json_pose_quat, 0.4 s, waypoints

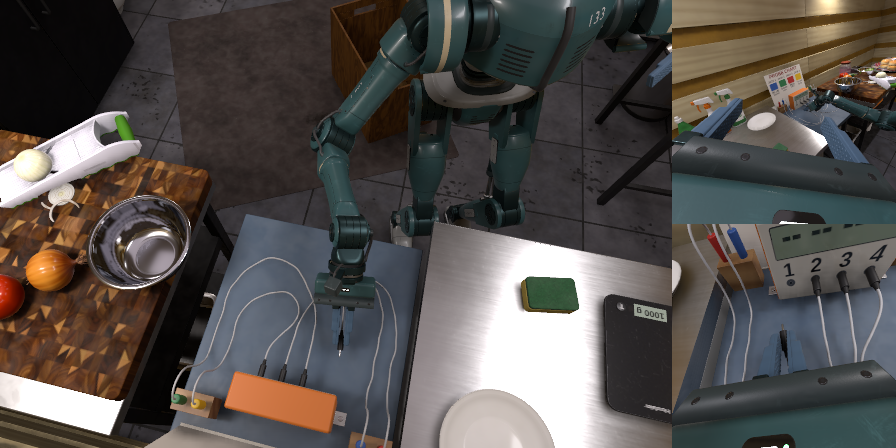R 579 -461 46, 77 -17 -61, -21 -98 0, 10. L 351 95 403, 54 -84 -7, -79 -47 -39, 110. Base. Camera 749 -486 920, -43 4 -90, 12 99 -1
{"right": {"position": [0.579, -0.461, 0.046], "rotation": [0.046, 0.893, -0.096, 0.438], "gripper": 0.010}, "left": {"position": [0.351, 0.095, 0.403], "rotation": [0.200, 0.557, -0.473, 0.652], "gripper": 0.110}, "base": [0.000, 0.000, 0.000]}

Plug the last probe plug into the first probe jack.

{"right": {"position": [0.628, -0.492, 0.052], "rotation": [0.073, 0.885, -0.152, 0.433], "gripper": 0.000}}
